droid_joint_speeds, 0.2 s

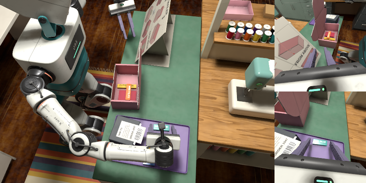R joints 81 38 -62 44 -69 99 -85, 586 -247 55, -6 66 -75, 100 10 0, 87. L joints 98 93 -76 139 -62 56 -14, 357 178 162, 38 -67 -64, -87 -49 0, 34. Torso joints 215. Base. Camera 563 -613 1016, -11 48 -87, 98 18 -2

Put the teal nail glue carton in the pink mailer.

[-0.20, 0.00, -0.01, 0.15, -0.01, -0.21, 0.00, 0.32, 0.00, 0.00, 0.00, 0.00, 0.00, 0.00, 0.00, 0.74, 0.000, 0.000, 0.000, 0.00]
